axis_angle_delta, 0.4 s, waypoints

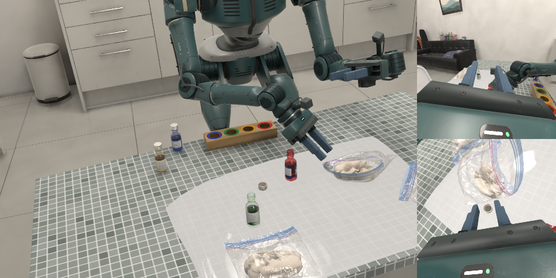R 591 66 49, 51 53 -68, 72 -69 0, 35. L 559 124 250, 39 -92 12, -88 -40 -26, 39. Base. Camera 1654 -372 745, -87 10 -48, 18 98 -11

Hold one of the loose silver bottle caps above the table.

right position: 0.7 0.7 -2.7; rotation: 0.00 0.00 1.00 0.5
left position: 0.0 0.0 0.0
base: 0.0 0.0 0.0
